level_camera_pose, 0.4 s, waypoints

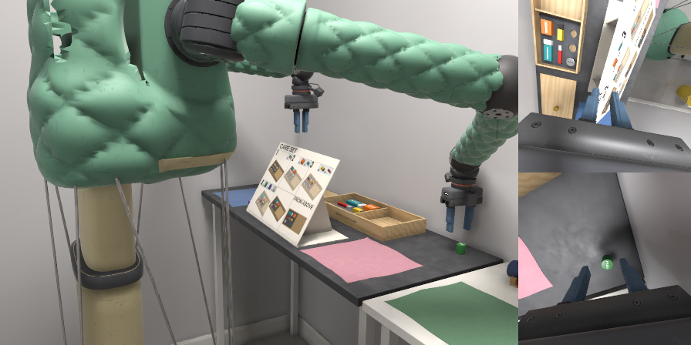R 590 459 1315, -1 100 1, 96 1 30, 52. L 146 202 1629, 0 100 0, -90 0 -44, 20. Base. Camera 537, 0 21 98, 100 1 0
R648615579499600501596501530052 L536551657500600500410500456020 B500500500

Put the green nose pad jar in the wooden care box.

R650616576500600500593500536052 L536551657499600501410500456020
